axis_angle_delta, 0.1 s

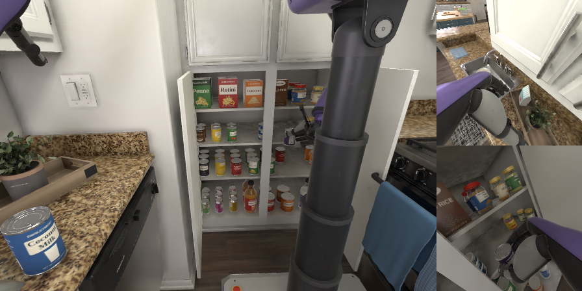R -123 -707 840, 45 -76 -47, -86 -51 -1, 59, tips 27 40 217, 37 126 220, 7 125 219, -22 120 213, -48 123 191. L 784 100 1280, 39 -47 -79, -39 -86 32, 168, tips 26 19 216, 37 -182 218, 7 -183 219, -22 -184 213, -49 -181 180. Camera 338 549 1301, 0 -92 -39, -100 1 -3

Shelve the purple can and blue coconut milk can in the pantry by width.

right position: -0.6 -0.5 0.1; rotation: -0.24 0.23 -0.94 1.7; gripper: 4.4; thumb: 0.3 2.3 -0.5; index: -0.1 -1.7 -0.3; middle: 0.0 -0.7 -0.2; ring: 0.0 0.0 0.0; little: 0.0 0.0 0.0
left position: 0.0 0.0 0.0
